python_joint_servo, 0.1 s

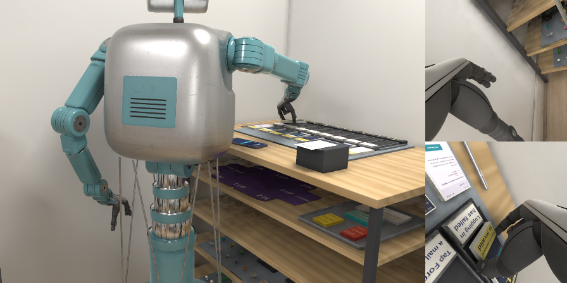R joints 83 27 -79 39 91 -46 -56, 717 -282 879, 25 -27 -93, 59 81 -7, 34, tips 15 13 124, 15 79 126, 6 45 62. L joints -41 10 -4 77 17 17 -7, 100 270 532, 14 0 -99, -99 0 -14, 96, tips 15 12 123, 21 -106 124, 4 -106 125. Torso joints 288. Base. Camera -1183 -568 1200, 92 32 -22, 33 -94 1
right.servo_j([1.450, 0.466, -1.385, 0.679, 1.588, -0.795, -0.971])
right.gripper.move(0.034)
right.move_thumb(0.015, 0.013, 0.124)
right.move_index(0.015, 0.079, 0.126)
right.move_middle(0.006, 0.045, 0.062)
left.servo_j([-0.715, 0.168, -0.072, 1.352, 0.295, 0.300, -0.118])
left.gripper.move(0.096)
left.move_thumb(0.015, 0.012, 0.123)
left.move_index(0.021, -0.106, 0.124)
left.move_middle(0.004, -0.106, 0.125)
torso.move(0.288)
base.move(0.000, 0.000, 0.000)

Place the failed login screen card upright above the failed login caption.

right.servo_j([1.451, 0.434, -1.372, 0.617, 1.601, -0.799, -1.012])
right.gripper.move(0.019)
right.move_thumb(0.015, 0.023, 0.123)
right.move_index(0.016, 0.070, 0.124)
